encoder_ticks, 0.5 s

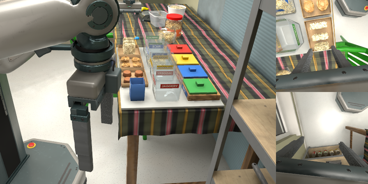R joints 117 65 -103 102 -77 98 -143, 547 -441 245, 0 0 -100, 0 100 0, 128. L joints 114 93 -110 116 -89 94 -51, 407 566 118, 0 0 -100, -96 -27 0, 68. Torso joints 596. Base. Camera 682 -825 607, -12 84 -52, 98 17 4
3376,2790,873,3212,1174,3168,419,128,3341,3103,797,3368,1030,3115,1467,68,596,0,0,2048

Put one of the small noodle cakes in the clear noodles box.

3376,2790,873,3212,1174,3168,419,128,3300,3102,771,3367,1003,3055,1467,68,596,0,0,2048
